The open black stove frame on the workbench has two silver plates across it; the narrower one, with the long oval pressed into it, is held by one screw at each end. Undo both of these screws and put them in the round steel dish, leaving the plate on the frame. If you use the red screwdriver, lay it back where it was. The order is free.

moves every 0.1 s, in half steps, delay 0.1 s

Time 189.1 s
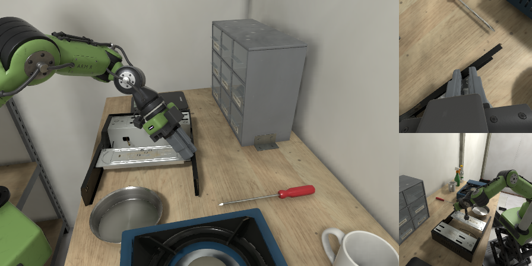C533 R492600382559577475462500408013e425527358

hold
R498498498
R498498498500500500487
hold
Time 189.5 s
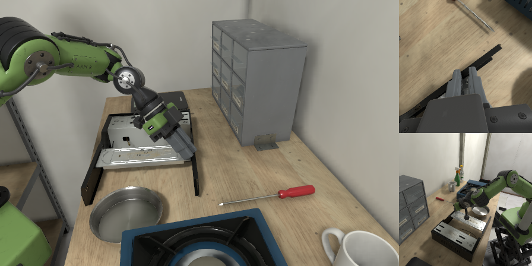C533 R492600382559577475462500408013e425527358

hold
hold
hold
hold
R498498498500496500500
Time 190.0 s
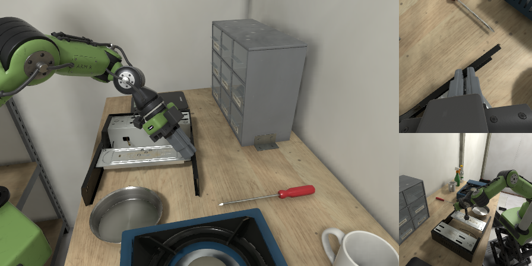C533 R492600382559577475462500408007e425527358

R500498500500484500500
R500498500500470500500
R498498500502462500500
R498498500500462500500
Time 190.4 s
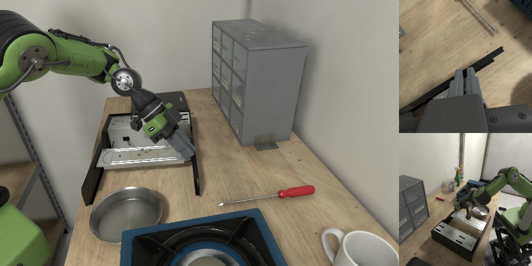C533 R492600382563576485477500403007e427520351

R498498500500462502500
R498498502500462502500
R498498500498462500500
R498498502498462500500
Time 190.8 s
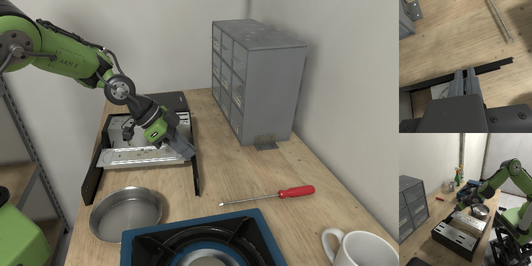C533 R492600383564577504506500400007e428514341

R498498500500462500500
R496498500500462500500e516490452
R496498500500462500500
R498498502500462500500
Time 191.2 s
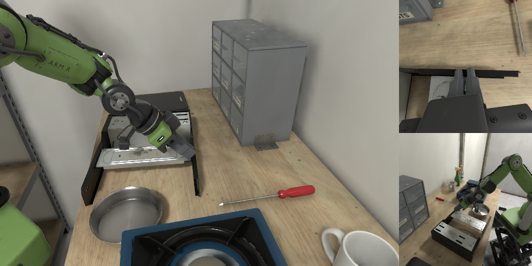C533 R492600384560577522535500406007e431511331

R498498500498462500500
R498498500498464500500
R498498500500478498500
R498498498500492498500
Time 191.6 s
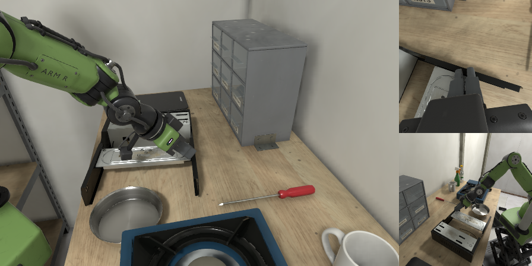C533 R492600384552577538559501419007e433511323

hold
hold
R500498498500502500510
R500498498500502500506
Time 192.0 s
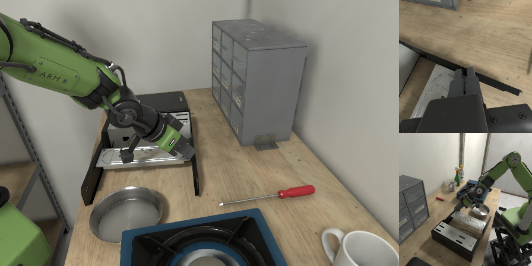C533 R492600384552576539560500420007e433511323

hold
hold
hold
hold
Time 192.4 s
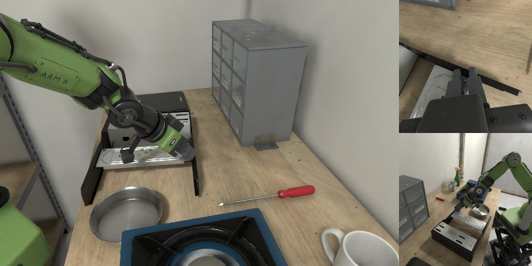C533 R492600384552577538559500419013e433511323

R496496500500502500500
R498498498500516500500
R500498496500530500500
R500498496500538500500
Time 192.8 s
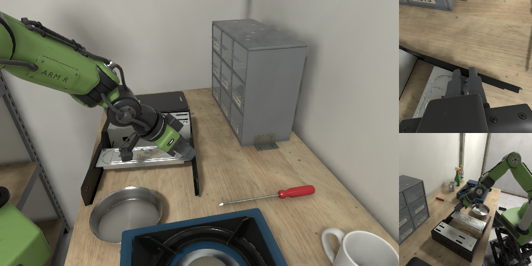C533 R492600384555577532550501413013e432511327

R498496496498540500500
R498496496498540500500
R498496496500538498500
R498498496500538498500
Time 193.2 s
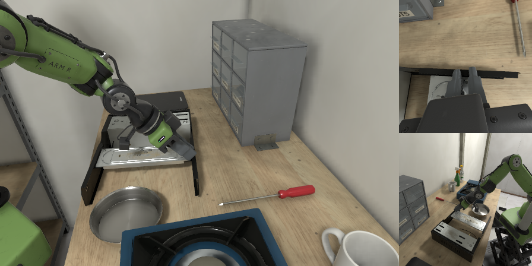C533 R492600383562577515523500403013e430513336

R498498496500540500500
R500496496500540500500
R498498496498538500500
R498498496498538500500
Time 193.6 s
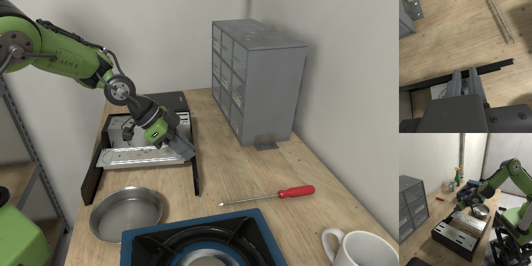C533 R493600383564577496493500400013e428518346

R498498496500540498500
R498498496500540498500
R497498494500536500500
R498498496500522500500
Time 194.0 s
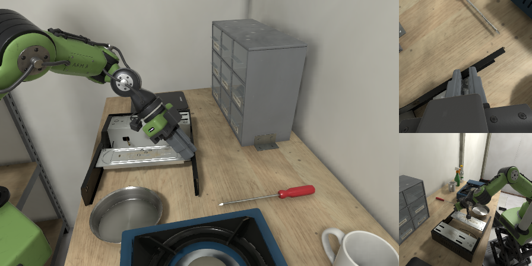C533 R492600382560577478465500406013e426526357

hold
hold
hold
R498498498500500500487
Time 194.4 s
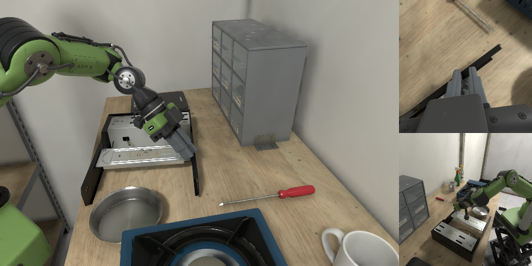C533 R492600382559577475461500408013e425527358

hold
hold
hold
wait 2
R498496500500496500500
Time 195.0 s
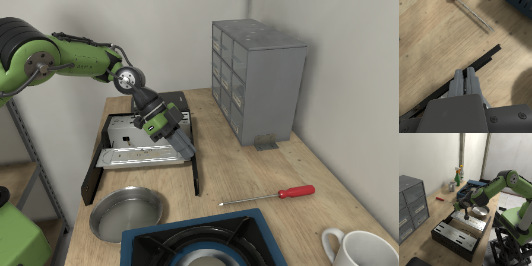C533 R492600382559577475462500408007e425527358

R498496500500482500500
R498496502500470500500
R498496500500464500500
R498496500500462500500
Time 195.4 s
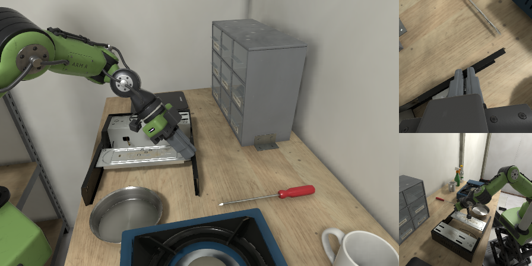C533 R493600382563577487480500402007e427521351

R496496500500460500500
R496496502500460500500
R496496502500462500500
R498496502500462500500
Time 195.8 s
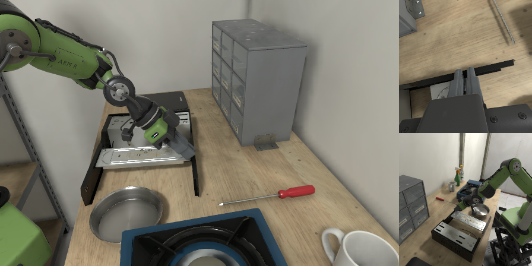C533 R492600383564577506510500400007e428514341

R498496502500462500500
R498496500500462500500
R496496500500462498500
R496496500500462498500e518496454
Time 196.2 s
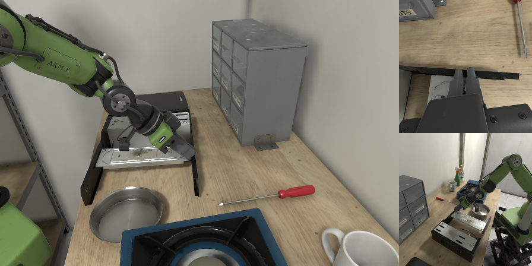C533 R492600384559577525538500408007e430511331

R496496502500462500500
R498496502500464500500
R498496500500478498500
R498496498500492498500
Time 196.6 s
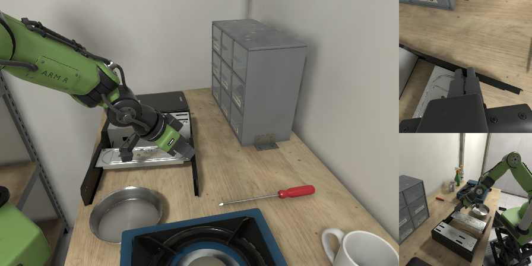C533 R492600384552576538559500419007e433511323

hold
hold
R498496498500500500510
R498496498500500500506
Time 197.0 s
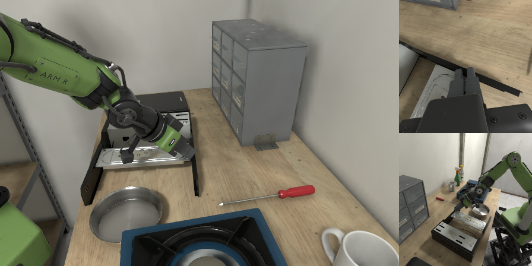C533 R492600384552576539560500420007e433511323

hold
hold
R498496498500504500500
R498498498500516500500
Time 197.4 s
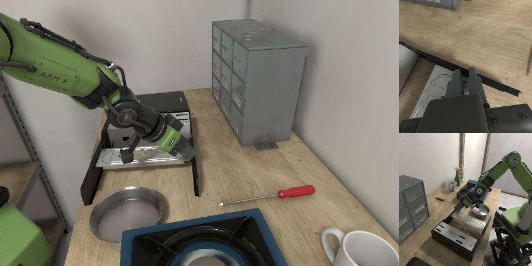C533 R492599384552576538559500419013e433511323

R498498498500530500500
R498498498500538500500
R500498496500540500500
R500498496498540500500
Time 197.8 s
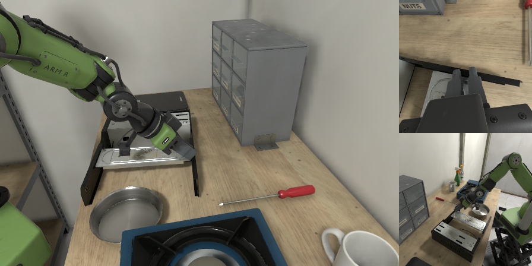C533 R492600383560577524537500407013e431511331

R500496496498540500500
R498498496500540500500
R498498496500540498500
R498496496500538498500
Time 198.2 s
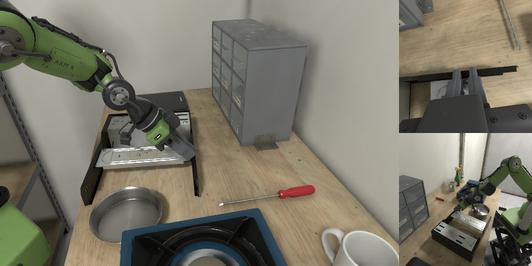C533 R493600383564577505507500400013e429515341

R496498496500538500500
R497498494500540500500
R497498494498538500500
R498498496498538500500
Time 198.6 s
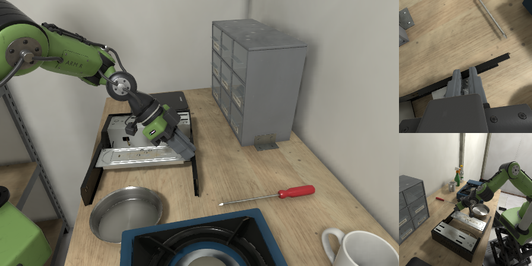C533 R492600382562577486478500402013e427521351

R498498496500536498500
R498498498500522498500
R498498498500508500500
R498496496
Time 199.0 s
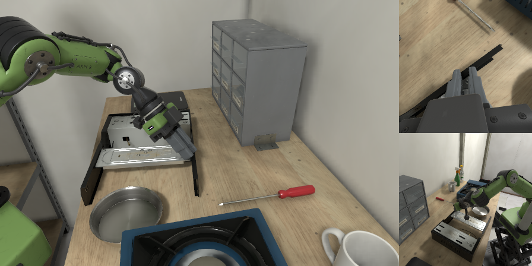C533 R492600382559577475462500408013e425527358

hold
R498498498500500500487
hold
hold
hold
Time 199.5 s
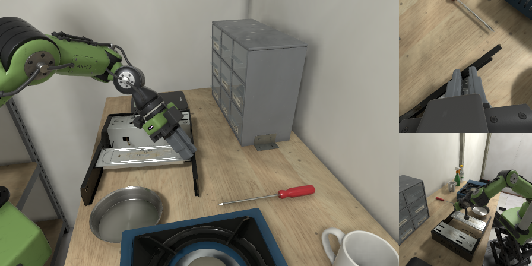C533 R492600382559577475461500408008e425527358

hold
hold
R498496500500496498500
R500496500500482498500
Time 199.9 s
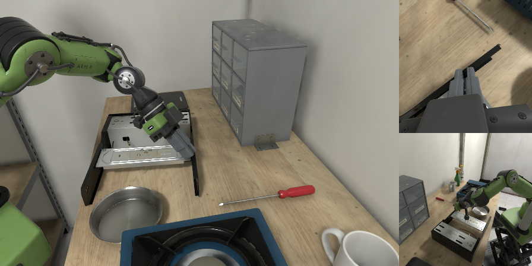C533 R492600382559577475462500408007e425526358

R500496502500468500500
R498496500500462500500
R498496500500462500500
R498496500500462500500
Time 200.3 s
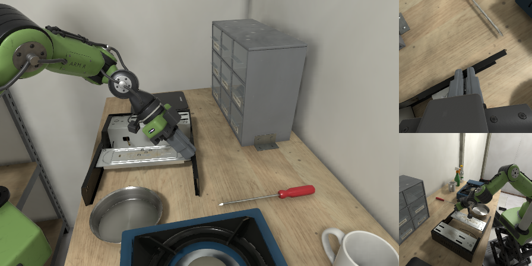C533 R492600382564576490485500401007e427519348

R498496500500462500500
R498496502500462500500
R498496502498462500500
R496496502498462500500
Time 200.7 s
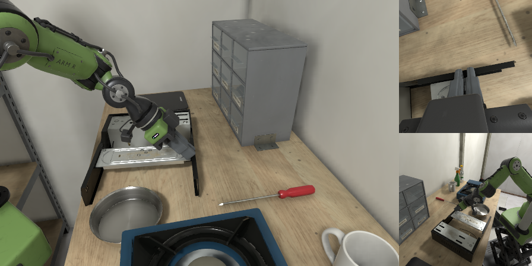C533 R492600383564577509513500401007e429513339

R496496500500462500500
R496496500500462500500
R496496500500460500500
R498496502500460498500
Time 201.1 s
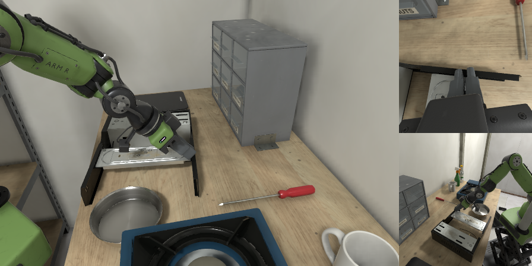C533 R492600384558577527542500409007e431510329

R498496502500464498500e518504458
R498496500500478500500
hold
hold
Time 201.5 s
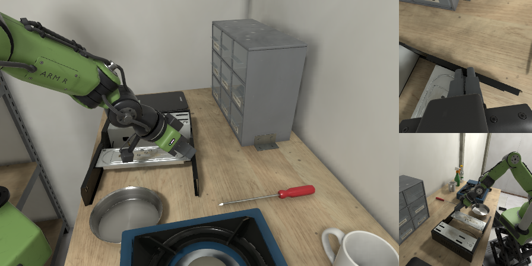C533 R492599384551577539560500420007e433511323

hold
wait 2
R496498498
R496500498
hold
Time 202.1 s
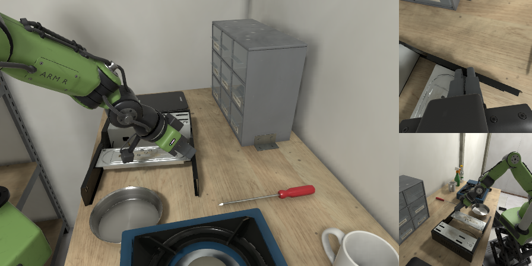C533 R492599384552577539560500420007e433511323

hold
R498498498498500500510
R498498498498500500506
hold
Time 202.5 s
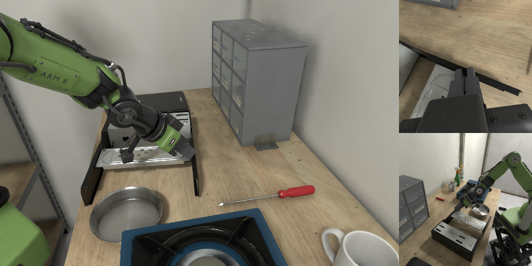C533 R492600384551577538560500420007e433511323

hold
R498498500502502500500
R498496500502516500500
R498496498500532498500
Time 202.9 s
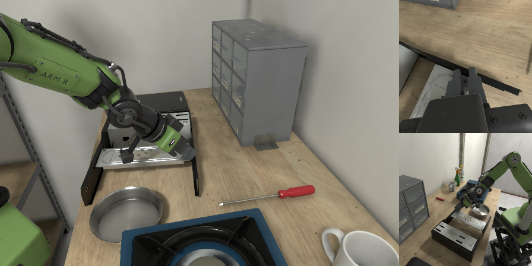C533 R492600384553577536556500417013e433511324

R498496498500538498500
R500496496500540500500
R499496494500540500500
R498498496500540500500
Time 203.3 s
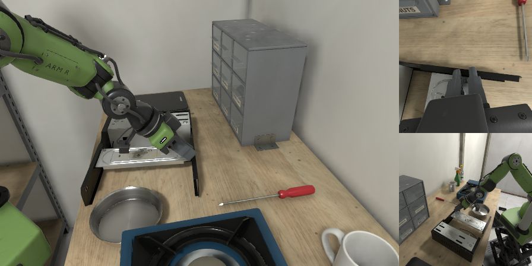C533 R492599383561576519530500404013e430512334

R498498496498540500500
R498498496498538500500
R498496496500538498500
R497498494500540498500
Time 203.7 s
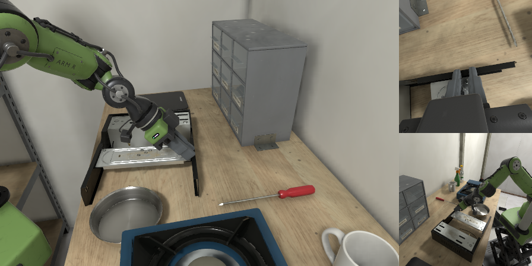C533 R492600382564577500501500400013e428516344

R498498496500540500500
R498498496500538500500
R498498496500538500500
R498498496500536500500
